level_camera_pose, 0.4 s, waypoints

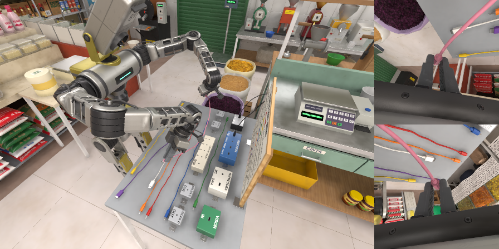R -73 586 421, -46 83 -33, 33 -18 -93, 12. L 119 586 888, -9 83 56, -89 19 -42, 12. Base. Camera 747, 1 69 73, 100 -1 0
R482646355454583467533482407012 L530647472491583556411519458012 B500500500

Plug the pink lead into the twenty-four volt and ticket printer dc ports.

R497635356479595477502477403000 L541635463503595532430524433000
